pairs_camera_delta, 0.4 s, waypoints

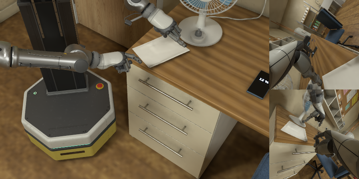R -35 -74 1320, 44 52 73, 88 -42 -23, 0, tips 27 85 102, 31 118 131, 5 44 70, -11 41 64. L 161 -202 1330, 52 49 70, -60 -38 71, 73, tips 9 10 133, 16 -112 134, 7 -47 80, -11 -44 71. Camera 1764, -1 -64 -77

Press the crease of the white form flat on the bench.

R: position x=-73 y=+31 z=-43 rotation rx=+0.2 ry=-0.2 rz=-0.1 thumb thumb_x=+0 thumb_y=+0 thumb_z=+1 index index_x=+0 index_y=+0 index_z=+0 middle middle_x=+0 middle_y=+0 middle_z=+0 ring ring_x=+0 ring_y=+0 ring_z=+0 | L: position x=+0 y=+0 z=+0 grip=-1 thumb thumb_x=+0 thumb_y=+0 thumb_z=+0 index index_x=+0 index_y=+0 index_z=+0 ring ring_x=+0 ring_y=+0 ring_z=+0
